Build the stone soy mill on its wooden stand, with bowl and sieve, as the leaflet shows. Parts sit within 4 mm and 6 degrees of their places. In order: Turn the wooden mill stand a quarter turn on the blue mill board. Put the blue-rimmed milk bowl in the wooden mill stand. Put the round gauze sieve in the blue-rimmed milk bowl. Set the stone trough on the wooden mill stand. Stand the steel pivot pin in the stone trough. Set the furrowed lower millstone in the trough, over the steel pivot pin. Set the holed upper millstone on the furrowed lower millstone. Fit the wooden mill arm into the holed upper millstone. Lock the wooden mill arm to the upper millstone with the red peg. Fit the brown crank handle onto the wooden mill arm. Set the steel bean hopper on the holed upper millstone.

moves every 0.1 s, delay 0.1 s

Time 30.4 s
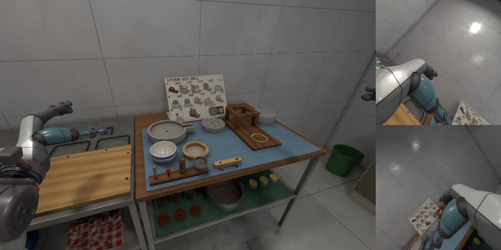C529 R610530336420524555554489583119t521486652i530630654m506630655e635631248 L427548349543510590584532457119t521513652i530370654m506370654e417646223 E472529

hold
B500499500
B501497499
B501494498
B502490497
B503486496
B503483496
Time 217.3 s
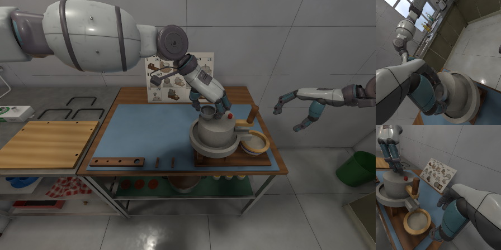C545 R596602360472596500452486587074t521511653i530606655m505606654e672541236 L518592358512596523411500545054t521483653i530407655m505410655e388519320 E500546

Rt500488500i500511500m500511500 Lt501508500i500490500m500487500
Rt500489500i500510500m500511500 L500499500t501509500i500489500m500486500
L500492500t500510500i500489500m500487500
Ri500503500 L500484500t500510500i500489500m500488500e499493498
L498474499t500511500i500489500m500489500e498487496
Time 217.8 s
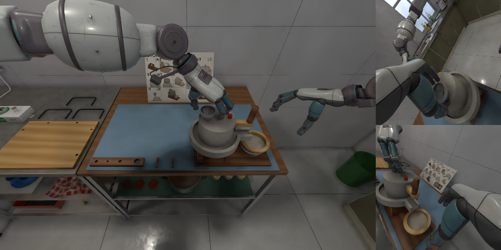C545 R596602360472596500452486587109t521493653i530622655m505623655e672541236 L518590358512596523411500545080t521494653i530393655m505393655e388518319 E500546

L494470499t500511500i499490500m500489500e495487494
L482474498t500509500i499491500m500491500e484491488
L468482497t500504500e474496482
L456492496t500499500i500498500e466503477
L451497495t500498500e462506473
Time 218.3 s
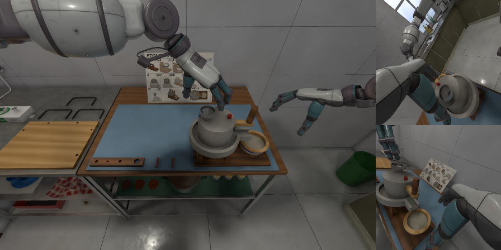C545 R596603360472596500452486587110t521493653i530623655m505624655e671541237 L511578358512596524410500545112t521509653i529377655m505377655e381514315 E500546

L450501495499500500500e463509472
L452501495e466509472
L456504496e471508474
L462507496e476508477
L476509498
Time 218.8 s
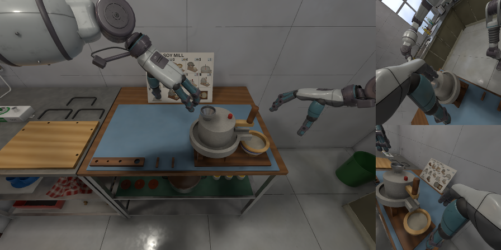C545 R596602360472596500452486587110t521493653i530623655m505624655e672541236 L486578355513596523411501545110t521507653i530377655m505377655e363518300 E500546

L490513500
L498511501
L501504501
hold
hold
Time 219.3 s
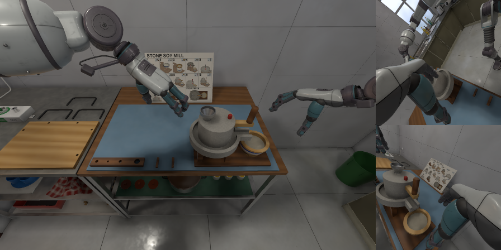C545 R596603360472596500452486587110t521493653i530623655m505624655e672541236 L479583354513596523411501545110t521507653i530377655m505377655e358521296 E500546

hold
hold
hold
hold
hold
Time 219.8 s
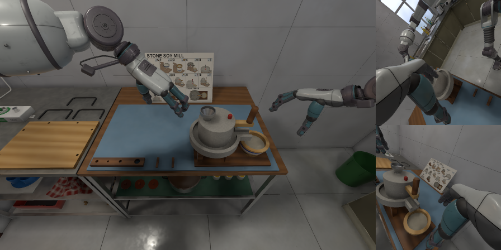C545 R596603361472596500452486587110t521493653i530623655m505624655e672541237 L480583354512597523411501545110t521507653i530377655m505377655e359521296 E500546

hold
hold
hold
hold
hold
